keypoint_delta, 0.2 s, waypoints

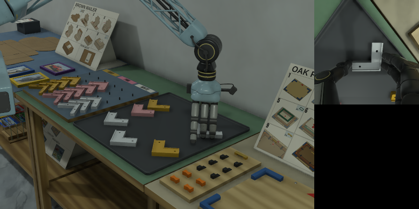R 167 666 1345, -1 100 -2, -14 -2 -99, 81, tips 0 -54 176, 30 50 178, 0 51 178, -30 107 170. Base. Camera 693, 0 40 92, 100 -1 0

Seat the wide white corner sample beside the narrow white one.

R500496500497501484501500513t500503500i500498500m500498500r500505497 B500500500
